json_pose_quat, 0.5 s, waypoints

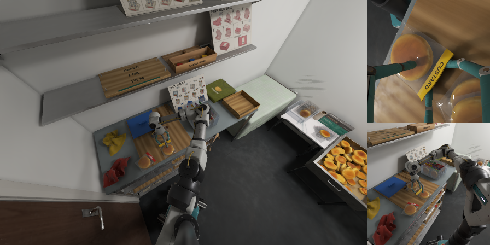R 332 -426 34, -31 23 -92, 72 -58 -39, 57, tips 0 -34 199, 31 18 200, -31 18 200. Base. Head -68 56. Camera 16 -77 1054, 21 -51 -83, -93 -37 0
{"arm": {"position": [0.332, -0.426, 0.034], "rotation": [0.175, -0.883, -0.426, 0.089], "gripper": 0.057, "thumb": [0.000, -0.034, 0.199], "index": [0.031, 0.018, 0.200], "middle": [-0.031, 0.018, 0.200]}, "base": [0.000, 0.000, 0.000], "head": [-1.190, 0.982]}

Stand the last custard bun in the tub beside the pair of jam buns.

{"arm": {"position": [0.340, -0.430, 0.036], "rotation": [0.271, -0.858, -0.415, 0.135], "gripper": 0.012, "thumb": [0.000, -0.010, 0.199], "index": [0.010, 0.005, 0.200], "middle": [-0.010, 0.006, 0.200]}, "head": [-1.188, 0.982]}
